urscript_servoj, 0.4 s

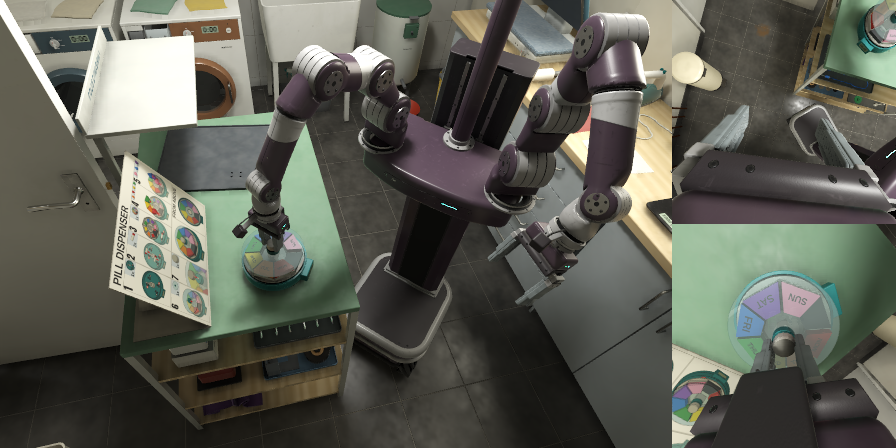R joints 15 31 27 92 0 30 164, 447 -294 106, 0 0 -100, 0 100 0, 31. L joints 32 1 -1 135 37 43 82, 350 260 308, 33 -29 -90, -64 -77 1, 94. Torso joints 795. Base. Camera 912 165 1009, -54 -30 -79, -54 84 4
servoj([0.2679, 0.5497, 0.4639, 1.6090, 0.0065, 0.5203, 2.8645]) # right
rq_move(172) # right
servoj([0.5560, 0.0219, -0.0252, 2.3570, 0.6499, 0.7570, 1.4242]) # left
rq_move(0) # left
set_torso([0.795])
set_base([0.000, 0.000, 0.0000])

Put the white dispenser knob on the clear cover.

servoj([0.2680, 0.5537, 0.4650, 1.6069, 0.0078, 0.5182, 2.9323]) # right
rq_move(144) # right
servoj([0.5544, 0.0219, -0.0256, 2.3566, 0.6490, 0.7569, 1.4265]) # left
set_base([0.000, 0.000, -0.0001])
